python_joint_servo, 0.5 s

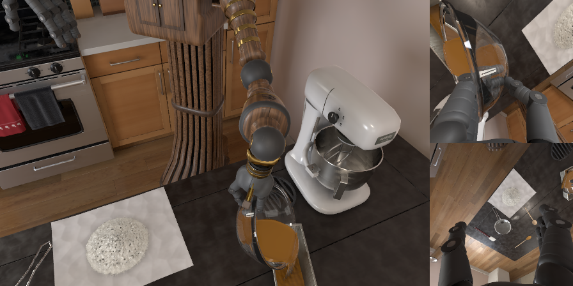R joints 111 -22 7 8 -116 -66, 668 23 672, 0 0 -100, 0 100 0, 126, tips 0 -75 145, 23 74 147, 0 74 147, -23 74 147. L joints 46 30 53 28 -104 73, 642 503 258, 2 -13 -99, -2 -99 13, 0, tips 0 12 144, 23 -7 146, 0 -5 146, -23 -6 146. Torso joints 926. Camera 1125 613 961, -66 -27 -70, -38 93 0
right.servo_j([1.934, -0.376, 0.114, 0.146, -2.020, -1.153])
right.gripper.move(0.126)
right.move_thumb(0.000, -0.075, 0.145)
right.move_index(0.023, 0.074, 0.147)
right.move_middle(0.000, 0.074, 0.147)
right.move_ring(-0.023, 0.074, 0.147)
left.servo_j([0.807, 0.524, 0.924, 0.495, -1.808, 1.266])
left.gripper.move(0.000)
left.move_thumb(0.000, 0.012, 0.144)
left.move_index(0.023, -0.007, 0.146)
left.move_middle(0.000, -0.005, 0.146)
left.move_ring(-0.023, -0.006, 0.146)
torso.move(0.926)

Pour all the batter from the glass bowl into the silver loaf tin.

right.servo_j([1.989, -0.374, 0.013, 0.162, -1.970, -1.162])
left.servo_j([0.857, 0.590, 0.818, 0.653, -1.787, 1.285])
left.move_thumb(0.000, -0.016, 0.126)
left.move_index(0.023, 0.006, 0.140)
left.move_middle(0.000, 0.001, 0.143)
left.move_ring(-0.023, 0.011, 0.135)
